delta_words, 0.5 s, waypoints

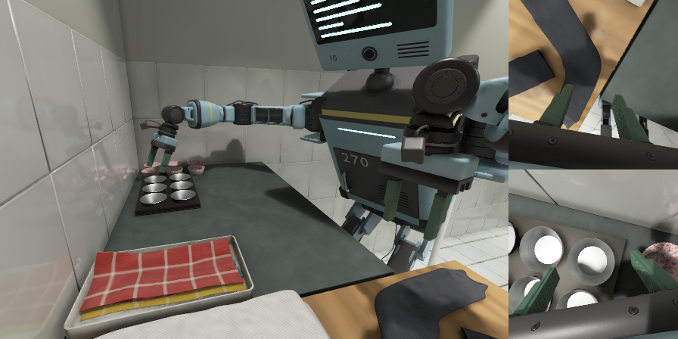R -368 278 878, -29 91 -30, -71 1 70, 99. L 259 195 349, 0 100 0, -51 0 86, 55. Base. Camera 357, 1 30 95, 100 -3 0

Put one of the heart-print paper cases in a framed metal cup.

R right 11 up 14 away 52 cw 35 tipright 2 close 3
